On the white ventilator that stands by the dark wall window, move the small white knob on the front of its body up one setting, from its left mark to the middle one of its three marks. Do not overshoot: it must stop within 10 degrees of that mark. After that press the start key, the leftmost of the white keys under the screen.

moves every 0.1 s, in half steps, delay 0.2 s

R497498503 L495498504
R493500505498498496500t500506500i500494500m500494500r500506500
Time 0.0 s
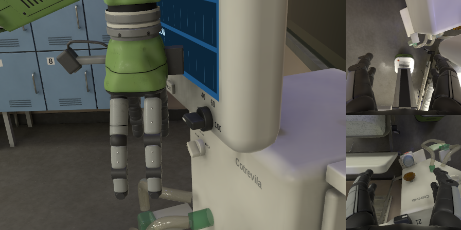C523 R488560358500600500504500600126t518426647i518574647m482574647r482426647e418514388 L491525468500600500496500400126t518574647i518426647m482426647r482574647e422488492

R490502506494492492500t500512500i500489500m500489500r500511500
R483506511489486485500t500511500i500489500m500489500r500511500
R477510518483484479500t500509499i500489499m500489499r500511499
R475512523479484476500t500506500i500489500m500489500r500511500
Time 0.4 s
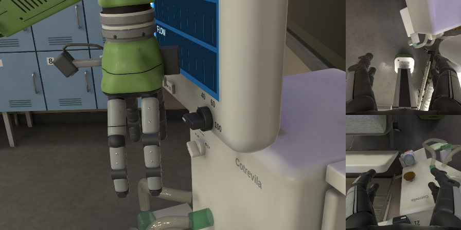C523 R488561359504600497501503600115t518435647i518565647m482565647r482435647e416516389 L491525468500600500496500400126t518574647i518426647m482426647r482574647e422488492

R478514526477486475500t500505500i500489500m500489500r500511500
R483516531474488474500t500506500i500488500m500488500r500512500
R488520533474492474500t500507500i500489500m500489500r500511500
R490522532474492474500t500508500i500489500m500489500r500511500
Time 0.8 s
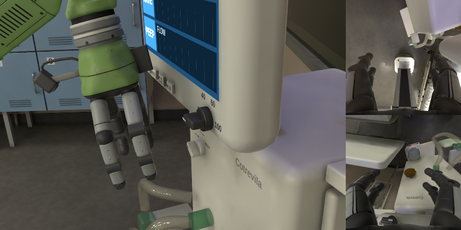C523 R484564363522596484492519598094t518443647i518553647m482553647r482447647e404532396 L491525468500600500496500400126t518574647i518426647m482426647r482574647e422488492

R492524532474492474500t500508500i500488500m500488500r500512500
R492526534475492471500t500508500i500488500m500488500r500512500
R493524535475492471500t500509500i500488500m500488500r500512500 L496500502
R493524535477490471500t500509500i500488500m500488500r500512500
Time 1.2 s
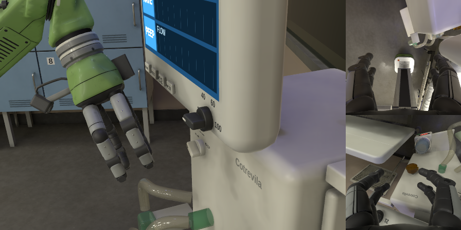C523 R483568369541585468491538592070t518453647i518539647m482539647r482461647e392548405 L491525468500600500496500400126t518574647i518426647m482426647r482574647e422488492

R493524535477490471500t500511500i500495500m500495500r500505500
R493526535477490471500t500512500i500495500m500495500r500506500
R495526535477488471500t500512500i500497500m500497500r500503500
R494526533479486470500t500503499i500491498m500491498r500508498
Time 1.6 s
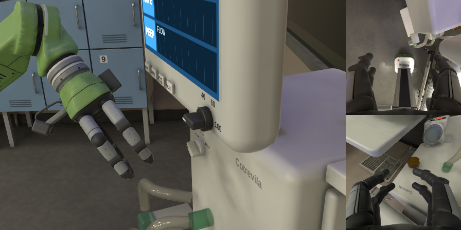C523 R482574376562566458496556583045t518467647i518528647m482528647r482472647e373563413 L491525468500600500496500400126t518574647i518426647m482426647r482574647e422488492

R493524531481486469500t500511497i500480494m500480494r500520494
R492524532481486469500t500502500i500498500m500498500r500502500
R492524532481484469500t500509498i500493498m500493498r500507498
R493524531481482469500t500498502i500511503m500511503r500489503
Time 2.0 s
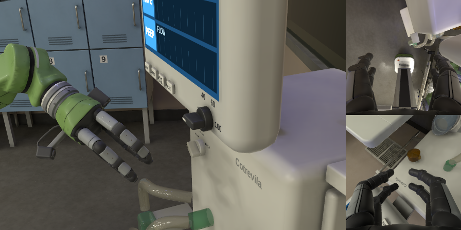C523 R482578382576548456501566575024t518476645i518515644m482515644r482485644e362569415 L491525468500600500496500400126t518574647i518426647m482426647r482574647e422488492

R493522529483480470500t500498501
R493520529484476472500
R492518527484476472500
R492520527485474474500
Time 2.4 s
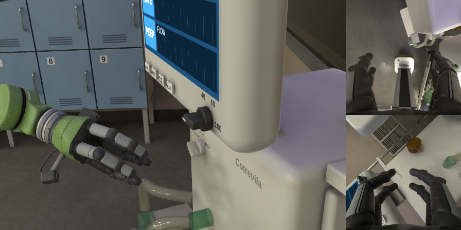C523 R481582388589526463506575566031t518476647i518523646m482523646r482477646e349574416 L491525468500600500496500400126t518574647i518426647m482426647r482574647e422489492

R495522530486470478500
R495520530487468479500
R494512526487468479500
R495510524489468483500
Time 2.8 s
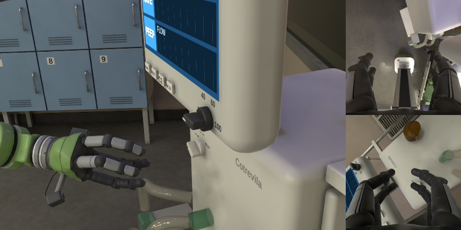C523 R481586395598507480507580560034t518475647i518525647m482525647r482475647e343576417 L491525468500600500496500400126t518574647i518426647m482426647r482574647e422489492

R498510531489464489500
R504510531490462496500
R508508525491460499500
R510506520492464501500
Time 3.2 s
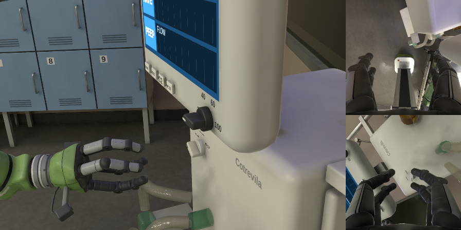C523 R480589401600496503501584555034t518475647i518525647m482525647r482475647e345569417 L491525468500600500496500400126t518574647i518426647m482426647r482574647e422489492

R511504515494468502500
R512500512496474502500
R510498509496480502500
R505498507497488503500
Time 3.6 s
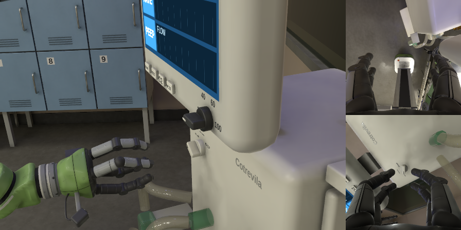C523 R483590405596498527488586549034t518475647i518525647m482525647r482475647e353566415 L491525468500600500496500400126t518574647i518426647m482426647r482574647e422489492

hold
hold
hold
hold
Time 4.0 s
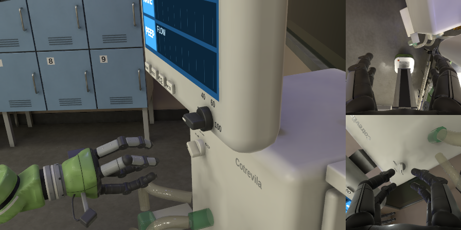C523 R484591406594500534483586547034t518475647i518525647m482525647r482475647e357565413 L491525468500600500496500400126t518574647i518426647m482426647r482574647e422489492

hold
hold
R497496503
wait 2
R503496503t500501500i500499500m500499500r500501500
R525496509t500505500i500495500m500495500r500505500
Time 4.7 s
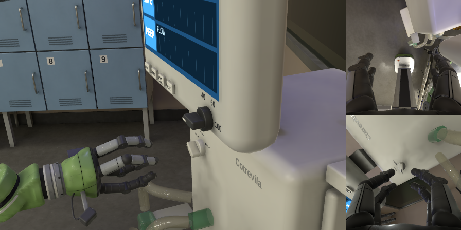C523 R484590406594500534483587547034t518475647i518525647m482525647r482475647e357565413 L491525468500600500496500400126t518574647i518426647m482426647r482574647e422489492

R550494516
R566492522t500505500i500495500m500495500r500505500
R571492525t500503499i500496499m500496499r500505499
R559494521t500509497i500486496m500486496r500514496
